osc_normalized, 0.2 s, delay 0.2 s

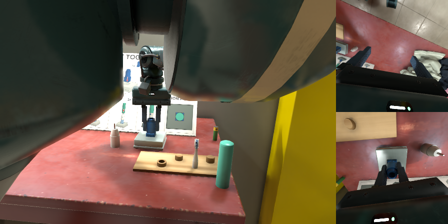R 574 -166 58, -1 0 -100, 0 100 0, 27. L 399 196 294, 0 0 -100, 0 100 0, 110. Base. Camera -99 -166 301, 96 -7 -28, -6 -100 3

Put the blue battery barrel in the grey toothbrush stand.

[0.000, 0.001, -0.018, 0.000, 0.000, 0.000, 0.98, 0.000, 0.000, 0.000, 0.000, 0.000, 0.000, -1.00, 0.000, 0.000, 0.000]
